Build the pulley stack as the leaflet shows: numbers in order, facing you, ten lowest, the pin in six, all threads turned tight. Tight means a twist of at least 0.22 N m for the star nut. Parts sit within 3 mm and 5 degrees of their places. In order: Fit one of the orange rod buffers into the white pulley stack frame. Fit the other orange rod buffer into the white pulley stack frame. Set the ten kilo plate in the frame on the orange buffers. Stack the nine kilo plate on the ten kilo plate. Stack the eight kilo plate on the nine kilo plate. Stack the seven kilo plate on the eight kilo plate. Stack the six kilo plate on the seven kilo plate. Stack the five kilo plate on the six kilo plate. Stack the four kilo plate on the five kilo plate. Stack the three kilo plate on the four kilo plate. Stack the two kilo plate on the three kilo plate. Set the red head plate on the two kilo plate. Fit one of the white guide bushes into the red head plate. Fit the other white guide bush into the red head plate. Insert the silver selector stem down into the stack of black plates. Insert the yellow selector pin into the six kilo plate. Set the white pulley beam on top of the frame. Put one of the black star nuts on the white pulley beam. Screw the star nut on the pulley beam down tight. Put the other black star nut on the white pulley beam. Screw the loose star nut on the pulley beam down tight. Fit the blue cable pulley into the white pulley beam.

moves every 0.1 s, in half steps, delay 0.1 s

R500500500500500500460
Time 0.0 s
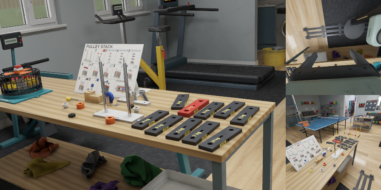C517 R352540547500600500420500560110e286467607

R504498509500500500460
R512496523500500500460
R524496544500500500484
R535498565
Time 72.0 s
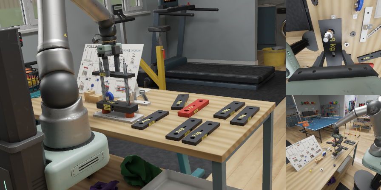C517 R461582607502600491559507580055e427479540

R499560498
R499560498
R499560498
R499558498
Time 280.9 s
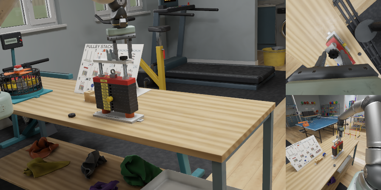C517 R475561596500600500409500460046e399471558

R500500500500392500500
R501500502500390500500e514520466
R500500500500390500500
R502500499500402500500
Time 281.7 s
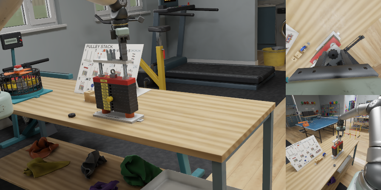C517 R475561596500600500526500403046e403478547

hold
hold
R500500500500500500460
R500500500500500500460
R500500500500500500460
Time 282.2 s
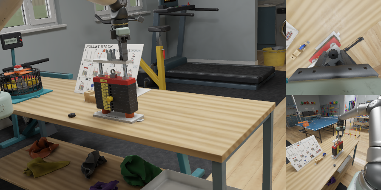C517 R475561596500600500529500404034e404478547

R499500498500500500490
R499500498500514500490
R499500498500538500490
R499500498500566500500
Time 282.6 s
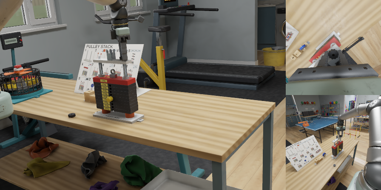C517 R475561596500600500525500403032e403478547

R499500498500592500500
R500500500500606500500
R500500500500612500500e490486525
R500500500500612500500
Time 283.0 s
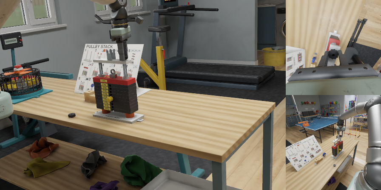C517 R475561596500600500453500412032e401474553

R500500500500610500500
R500500500500610500500
R500500500500610500500
R500500500500610500500
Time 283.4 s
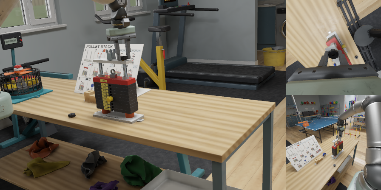C517 R475561596500600500403500476032e398471560

R501500502500610500500
R501500502500610500500e494494523
R501500502500610500500
R503500501500608500500
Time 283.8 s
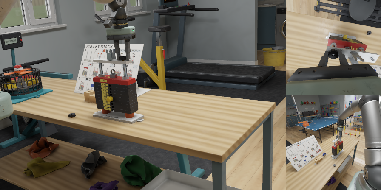C517 R475561596500600500417500556032e397469566

R503500501500608500500
R503500501500610500500
R503500501500610500500
R502500499500610500500
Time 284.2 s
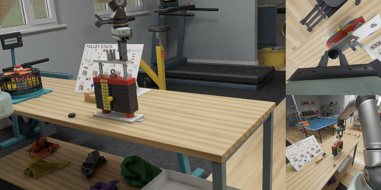C517 R475561596500600500485500599032e395468572

R502500499500610500500
R502500499500610500500e496498520
R502500499500610500500
R502500499500610500500
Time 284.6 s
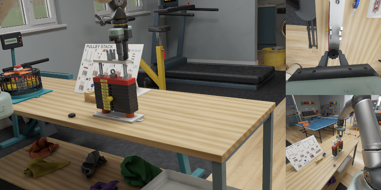C517 R475561597500600500563500577032e394467578

R502500499500610500500
R501500497500610500500
R501500497500610500500
R501500497500610500500
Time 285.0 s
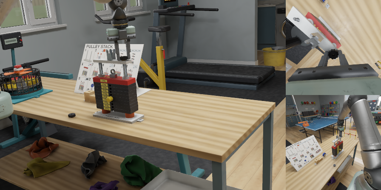C517 R475561597500600500599500515032e393467582

R501500497500610500500
R501500497500610500500e496504522
R499500498500610500500
R499500498500598500500
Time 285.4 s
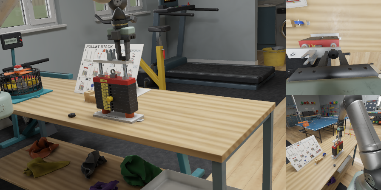C517 R475561597500600500571500429032e392468590

R499500498500578500500
R499500498500552500500
hold
hold
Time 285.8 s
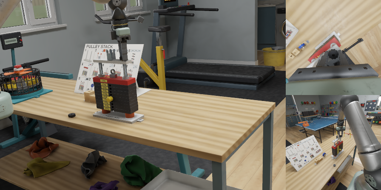C517 R475561596500600500527500404032e391469593

R499500498500500500500
hold
hold
R499500498501500502514
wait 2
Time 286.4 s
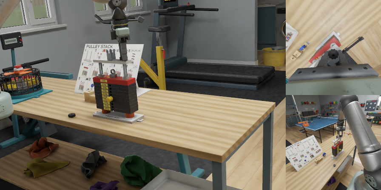C517 R475561596500600500526500404046e391469593

hold
R499500503500486500500
R500500500500462500500
R500500500500434500500
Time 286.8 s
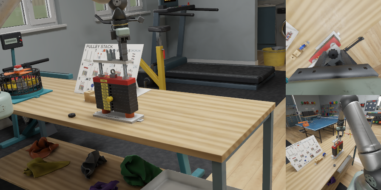C517 R475561596500600500534500406046e391469592

R500500500500410500500
R500500500500396500500
R500500500500392500500e505494466
R500500500500392500500
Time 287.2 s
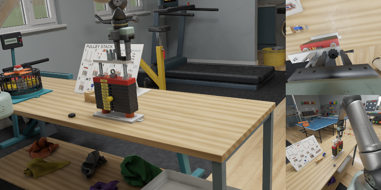C517 R475561596500600500586500450046e392468586

R500500500500392500500
R501500502500392500500
R500500500500392500500
R499500498500392500500
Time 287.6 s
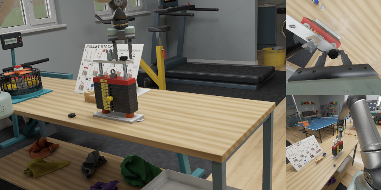C517 R475561596500600500596500529046e393467581

R500500500500392500500
R500500500500402500500
R500500500500422500500
R500500500501450502500
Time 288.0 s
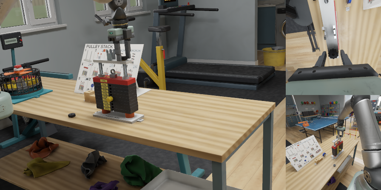C517 R475561596500600500549500587046e394467576

R500500500501478502500e504502487
hold
hold
hold
